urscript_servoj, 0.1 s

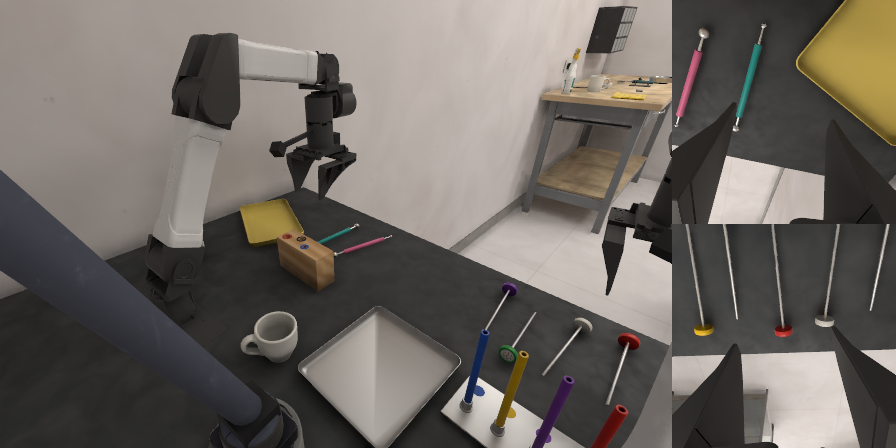R joints 2 25 73 82 91 1, 399 -294 973, -1 -2 -100, -2 100 -2, 75. L joints 1 26 73 83 89 -3, 398 293 970, -3 -2 -100, 6 100 -2, 75. Camera -97 -207 1275, 66 57 -49, 64 -77 -3
servoj([0.0285, 0.4444, 1.2710, 1.4338, 1.5943, 0.0111]) # right
rq_move(0) # right
servoj([0.0160, 0.4592, 1.2659, 1.4419, 1.5517, -0.0443]) # left
rq_move(0) # left

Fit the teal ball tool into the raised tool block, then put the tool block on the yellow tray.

rq_move(22) # left
